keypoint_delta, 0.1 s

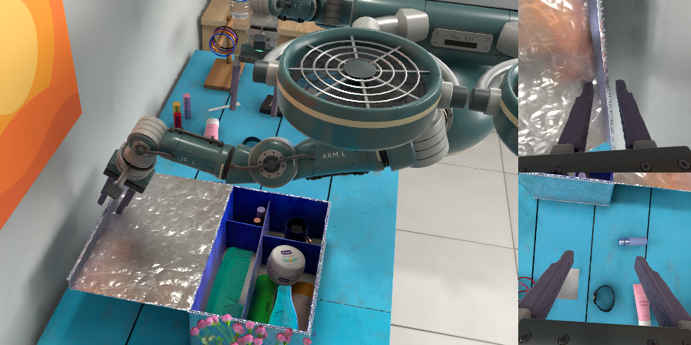R 18 831 1177, -9 91 -40, -98 -1 20, 80. L -258 901 936, -41 89 20, -88 -44 17, 28. Camera 1041, 2 65 76, 100 -4 0

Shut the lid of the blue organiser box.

R500500500 L500505500503501499495497500
